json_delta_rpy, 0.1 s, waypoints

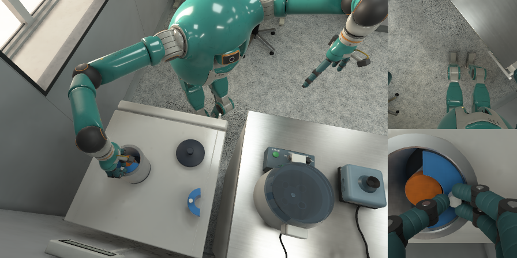R 354 -613 139, 4 0 -100, 77 -64 3, 3, tips 0 -11 144, 12 8 145, -12 10 145. L 482 134 292, 0 0 -100, 0 -100 0, 126, tips 0 75 145, 12 -74 147, -12 -74 147. Base. Camera 682 -484 878, -39 21 -90, 52 85 -3

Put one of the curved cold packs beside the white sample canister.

{"right": {"position": {"x": -0.1, "y": 0.1, "z": 1.2}, "rotation": {"roll": 0.1, "pitch": 0.5, "yaw": -0.5}, "grip": 0.10, "thumb": {"thumb_x": 0.0, "thumb_y": -11.9, "thumb_z": -2.8}, "index": {"index_x": 0.0, "index_y": 1.0, "index_z": 0.0}, "middle": {"middle_x": 0.0, "middle_y": 1.0, "middle_z": 0.0}}, "left": {"position": {"x": -0.2, "y": -0.1, "z": 0.4}, "rotation": {"roll": 0.1, "pitch": 0.1, "yaw": 0.0}}, "base": {"forward": 0.1, "left": 0.1, "turn_left": 0.0}}
